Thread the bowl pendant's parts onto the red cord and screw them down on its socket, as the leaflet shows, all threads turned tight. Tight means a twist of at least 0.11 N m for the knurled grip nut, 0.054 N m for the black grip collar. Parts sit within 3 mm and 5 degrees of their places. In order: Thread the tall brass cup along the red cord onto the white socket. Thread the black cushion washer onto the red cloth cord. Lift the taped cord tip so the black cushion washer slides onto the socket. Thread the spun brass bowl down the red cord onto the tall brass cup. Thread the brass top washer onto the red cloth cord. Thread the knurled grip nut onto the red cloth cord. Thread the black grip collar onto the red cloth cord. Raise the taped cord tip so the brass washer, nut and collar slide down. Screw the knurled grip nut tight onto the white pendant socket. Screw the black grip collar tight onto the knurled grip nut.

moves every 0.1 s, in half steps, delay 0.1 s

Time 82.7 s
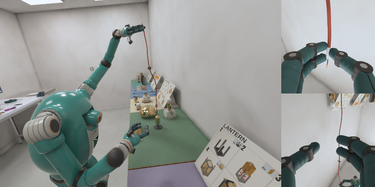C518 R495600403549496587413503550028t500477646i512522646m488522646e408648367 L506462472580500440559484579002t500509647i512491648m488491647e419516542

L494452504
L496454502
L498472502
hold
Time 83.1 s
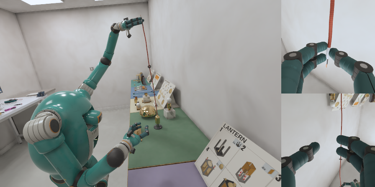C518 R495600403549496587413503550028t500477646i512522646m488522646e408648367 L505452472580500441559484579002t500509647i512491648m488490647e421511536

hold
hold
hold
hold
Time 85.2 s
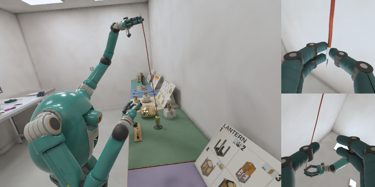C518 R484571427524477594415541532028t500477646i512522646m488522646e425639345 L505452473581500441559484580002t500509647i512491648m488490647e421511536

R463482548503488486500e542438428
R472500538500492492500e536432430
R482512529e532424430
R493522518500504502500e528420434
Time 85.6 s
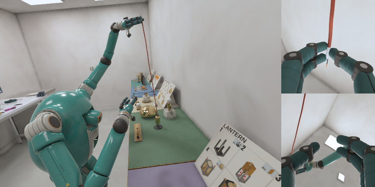C518 R477568437515474595417549526028t500477646i512522646m488522646e435625329 L505452473581500441558484580002t500509647i512491648m488490647e421511536

R503524510503508510500e526420441
R510518503507510520500e525424455
R518518495508512527500e520426463
R525522483508516527500e516428467
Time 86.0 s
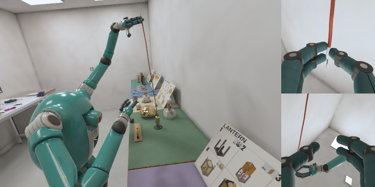C518 R479573439523473593414539533028t500477646i512522646m488522646e440608317 L505452472581500441558484580002t500509647i512491648m488490647e421511536

R538528470506524526500e510428469
R545532455506528526500e504430470
R549532443507530524500e500432472
R550534435505534522500e496436474
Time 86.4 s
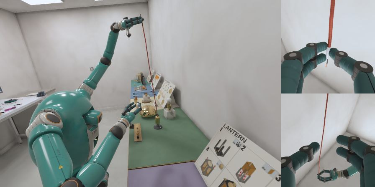C518 R487579431545474586415519550028t500477646i512522646m488522646e442593310 L505452473581500441559484580002t500509647i512491648m488490647e421511536

R550530427505536518500e491440477
R547526421505536516500e489446479
R541524418503534514500e487454481
R535522420501534510500e487460483
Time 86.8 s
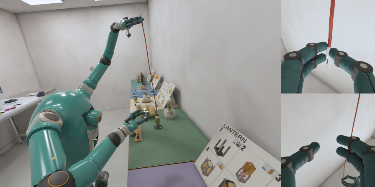C518 R499586415569479570430506571028t500477646i512522646m488522646e441580304 L505452473581500441559484580002t500509647i512491648m488490647e421511536

R528514426502530506500e487466487
R522510437504526506500e489472489
R517510445502522504500e492480494
R511506457502516502500e492484494
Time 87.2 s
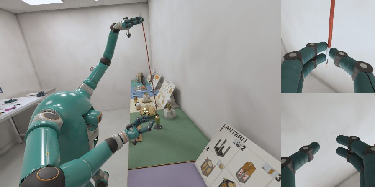C518 R505589399583482553446501584028t500477646i512522646m488522646e438572301 L505452473581500441558484580001t500509647i512491648m488490647e421511536

R506506472502512502500e496490496
R503500486
hold
hold
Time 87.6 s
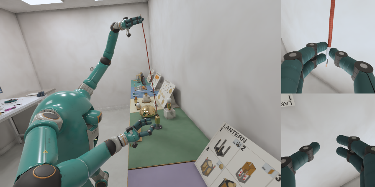C518 R506590393586482547452500588028t500477646i512522646m488522646e436569300 L505452473581500441558484580001t500509647i512491648m488490647e421511536

hold
hold
R495504514504486502500t500502500m500499500 L503536478502506502500
R492512528510472503500t500505498i500497499m500497499 L507572456504514504500
R490516531512466503500t500502500i500499500m500499500 L509590450504516506500
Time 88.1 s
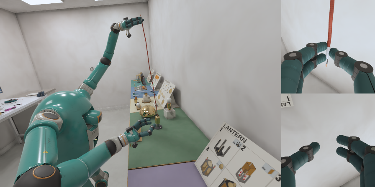C518 R506590395584482550449498586028t500477646i512522646m488522646e436570300 L505454471579500439560484578001t500509647i512491648m488490647e421512537

R490516531512466503500t500504499i500497500m500497500 L509590452504516506500
R490514531512466503500t500499500i500501500m500501500 L507588450506516506500e507524514
R490516531512466503500t500503499i500498499m500497499 L507588450506516506500
R490516531512466503500t500498501i500500501m500500501 L509588450504516506500
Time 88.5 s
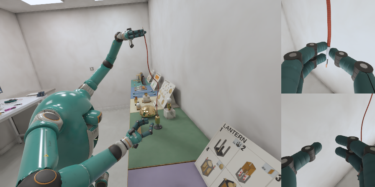C518 R503593402570478568429490570022t500481645i512520646m488520646e436573300 L506474460572506430569485570001t500509647i512491648m488490647e423518541

R492514530512468503500m500500501 L509588450504516504500
R495508518508480502500i500500501 L509588450506516504500
R498502506 L509588452506516506500
L507588452506516506500
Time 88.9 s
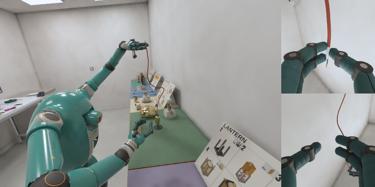C518 R501596408555474580416484552024t500479645i512520647m488520647e439577302 L508494449563511423578485561001t500509647i512491648m488490647e428525542

L507588450506516506500
R500500500 L509588450504516506500
L509588450504514506500
L509590450506514504500
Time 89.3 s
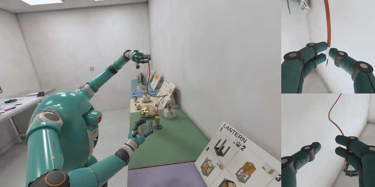C518 R501596408554474580416484552024t500479646i512520647m488520647e439577302 L509513438552516416585487551001t500509647i512491648m488490647e435531541

L507588450506516504500
L509590450504516506500
L509586450504514506500
L509588450506514506500
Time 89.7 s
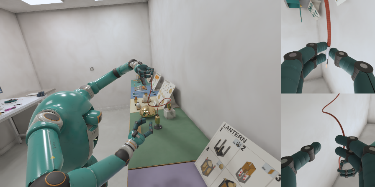C518 R501596408554474580416484552024t500479646i512520647m488520647e439577302 L511533427542521412591489540001t500509647i512491648m488490647e443540537

L507582454506514504500
L504552472502510502500
L502516492
hold
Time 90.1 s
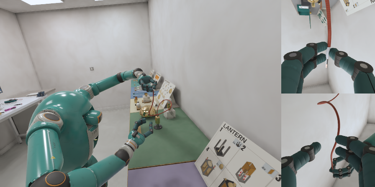C518 R501596408554474580416484552024t500479646i512520647m488520647e439577302 L512549418532524409595491531001t500509647i512491648m488490647e451550531

hold
hold
hold
R500502500
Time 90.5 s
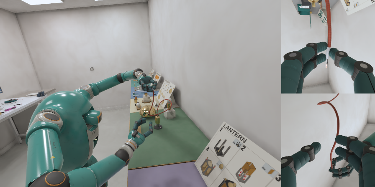C518 R501596408554474580416484552024t500479646i512520647m488520647e439577302 L512549418532524408595491531001t500509647i512491648m488490647e451550531

hold
hold
hold
hold
R499494518512498507500e513508513
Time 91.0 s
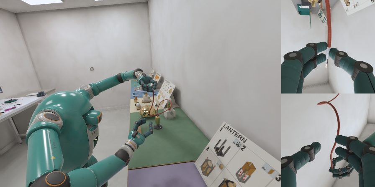C518 R501596408554474580416484552024t500479646i512520647m488520647e439577302 L512549418532524409595491531001t500509647i512491648m488490647e451550531

R498486536525496514500e525524524
R499482544529496518500e528534530
R503486542527496518500e526536530
R510482539517498509500e526522530
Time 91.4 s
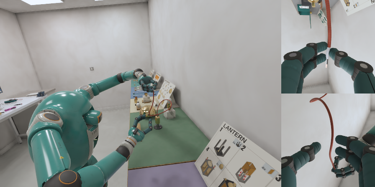C518 R501594415555466576417467545024t500479646i512520647m488520647e443582307 L512549418532524409595491531001t500509647i512491648m488490647e451550531

R514482535
R511490523
hold
hold
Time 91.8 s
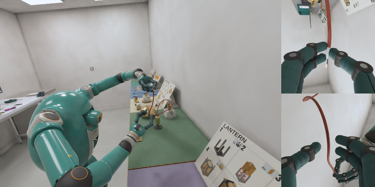C518 R504591421556463575418463543024t500479646i512520647m488520647e448585312 L512549418532524409595491531001t500509647i512491648m488490647e451550531

hold
hold
R506494508502500502500
R511490517t500505500i500495500m500495500
R509492513m500494500
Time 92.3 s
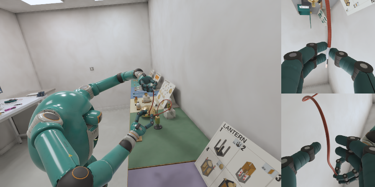C518 R504590422556463574418462543024t500479646i512520647m488520647e448585312 L512549418532524409595491531001t500509647i512491648m488490647e451550531

Rt500505500i500495500
Rt500505500i500494500m500494500
Rt500505500i500494500m500494500
Rt500505500i500494500m500494500
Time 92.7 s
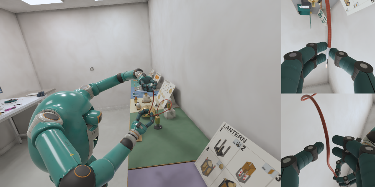C518 R505589423556463574418462543011t500485646i512514647m488513647e449585314 L512549418532524409595491531001t500509647i512491648m488490647e451550531

Rt500505500i500494500m500494500
Rt500505500i500494500m500494500
Rt500506500i500494500m500493500
Rt500507499i500493499m500492499
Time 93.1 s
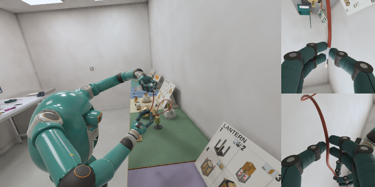C518 R505589423556463574418462543002t500489646i512509648m488508648e449585314 L512549418532524409595491531001t500509647i512491648m488490647e451550531

Rt500502499i500492499
Rt500507497i500494497m500493497
Rt500511496i500492497m500490496
Rt500512495i500492496
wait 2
Lt500493497i500506497m500505498
Lt500498498i500501498m500501499
Lt500505498i500496498m500496499
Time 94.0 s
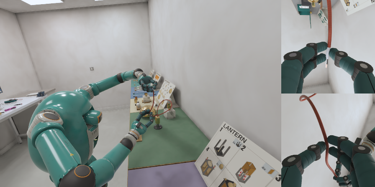C518 R505589423556463574418462543001t500489647i512507648m488507649e449585314 L512549418532524409595491531002t500509647i512491648m488490647e451550531

Lt500507499i500494499m500495499
Lt500507499i500494499
Lt500504500i500496500
hold
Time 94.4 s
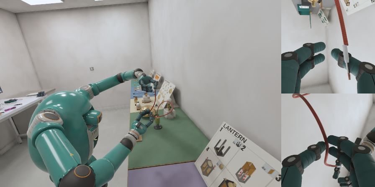C518 R505589423556463574418462543001t500489647i512507648m488507649e449585314 L512549418532524409595491531012t500515645i512486646m488486646e451550531

hold
L493496516t500509500i500491500m500490500
L483488545t500517500i500483500m500482500
L476486569t500524500i500477500m500477500
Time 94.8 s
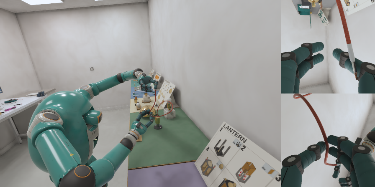C518 R505589423556463574418462543001t500489647i512507648m488507649e449585314 L512549419532524409595491531017t500518645i512484646m488484646e450550532

L474492575t500527500i500473500m500473500
Ri500493497 L476504575506498494500t500523500i500476500m500476500
L476516575513496483500
L476528575518496473500
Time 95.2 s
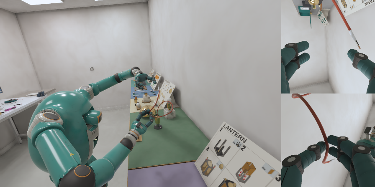C518 R505589423556463574418462543001t500489647i512507648m488507649e449585314 L506547435534525409594489532074t500547646i512456647m488456647e441551544

L476540575520496471500t500503500
R500508500506504504500 L478544575522496471500
R502526496517510513500 L478544575522496471500
R504538494523514519500 L478544575522494473500
